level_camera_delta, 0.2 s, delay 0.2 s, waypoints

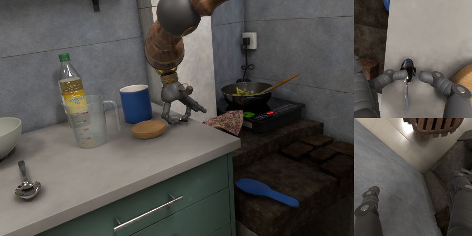R 773 586 790, 0 100 0, -98 0 22, 126, tips 0 -75 145, 23 74 147, 0 74 147, -23 74 147. L -25 367 976, 14 99 -6, -77 7 -63, 18, tips 0 19 129, 23 -99 132, 0 -17 130, -23 -101 131. Camera 613, -4 34 94, 99 11 0

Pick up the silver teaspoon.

R500500500 L499504500500500500501t500500500i500497497m500500500r500498499
